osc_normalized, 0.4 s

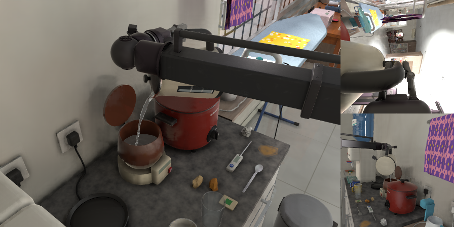R 63 -974 481, -99 12 -4, -3 5 100, 23. Camera 705 -536 779, -65 -48 -59, -60 80 0

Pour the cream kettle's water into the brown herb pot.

[0.017, -0.034, 0.014, 0.018, 0.037, -0.001, 1.00]
